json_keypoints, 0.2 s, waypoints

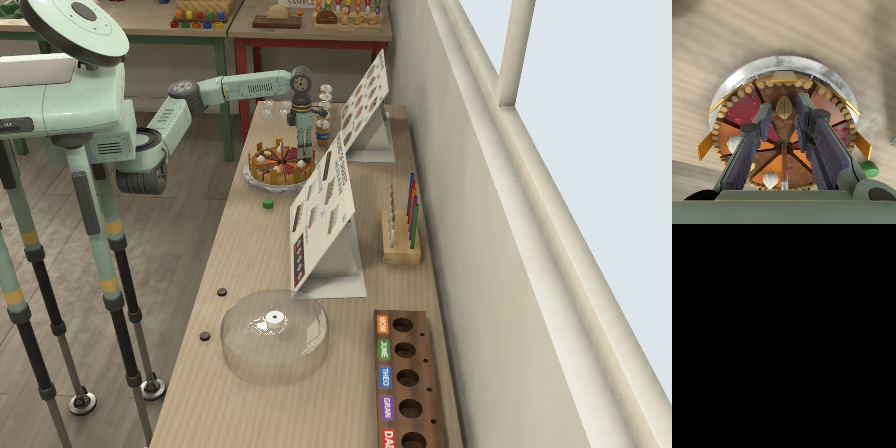R 721 268 79, 0 0 -100, 8 -100 0, 28. Base. Camera 369 -1531 1045, 21 80 -57, 97 -24 2
{"arm": {"points": [720.8, 268.4, 199.1, 719.2, 292.3, 79.0, 723.0, 244.1, 79.1]}, "base": [0.0, 0.0, 0.000]}

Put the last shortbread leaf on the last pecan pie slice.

{"arm": {"points": [741.7, 268.1, 222.6, 737.1, 297.1, 102.6, 746.3, 239.6, 102.5]}}
